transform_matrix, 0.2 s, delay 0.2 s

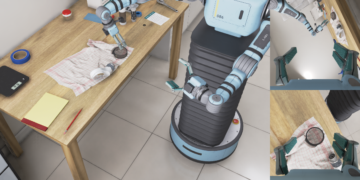R 208 -567 857, -29 16 -94, 50 87 0, 108. L 446 -103 1033, -36 -93 2, 41 -18 -89, 108. Camera 1335 249 1946, -57 -36 -74, -51 86 -2
right matrix: -0.817 0.498 -0.291 0.208 0.470 0.867 0.163 -0.567 0.334 -0.004 -0.943 0.857; gripper: 0.108
left matrix: -0.837 0.414 -0.356 0.446 0.308 -0.182 -0.934 -0.103 -0.452 -0.892 0.025 1.033; gripper: 0.108

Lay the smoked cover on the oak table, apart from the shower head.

right matrix: -0.815 0.500 -0.293 0.209 0.471 0.866 0.169 -0.568 0.338 0.000 -0.941 0.866
left matrix: -0.837 0.415 -0.357 0.446 0.308 -0.182 -0.934 -0.103 -0.452 -0.892 0.025 1.033
